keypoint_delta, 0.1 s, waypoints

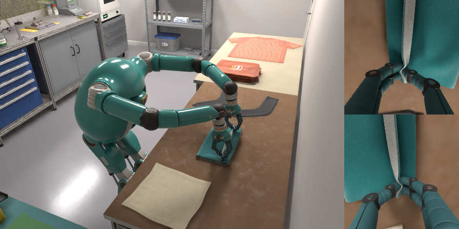R 219 882 1034, 14 99 -7, 89 -16 -43, 0, tips 0 -9 145, 12 5 146, -12 5 146. L 312 877 1249, 16 98 -7, -90 18 41, 0, tips 0 8 146, 12 -6 147, -12 -6 147. Base. Camera 1738, -1 53 85, 100 3 0

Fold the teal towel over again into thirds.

R501501500471504514528494487t500484501i500519501m500519501 L499500501472505512530493486t500518500i500482500m500481499 B500500500
